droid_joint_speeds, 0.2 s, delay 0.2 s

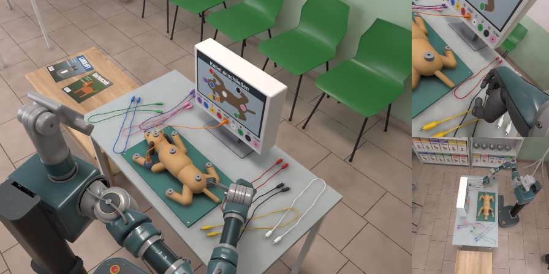R joints 106 108 -110 123 -96 51 -165, 391 -376 121, -2 17 -98, 100 7 -1, 13, tips 17 27 106, 18 67 108, 6 44 74, -10 40 66, -22 39 59. Torso joints 653. Base. Camera -258 -639 1209, 58 34 -74, 51 -86 0

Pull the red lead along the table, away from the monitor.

[-0.04, 0.00, 0.05, 0.01, 0.01, 0.01, 0.01, 0.87, 0.000, 0.000, 0.000, 0.000, 0.000, 0.000, 0.000, 0.000, 0.000, 0.000, 0.000, 0.000, 0.000, 0.000, 0.000, -0.101, 0.000, 0.000, 0.00]
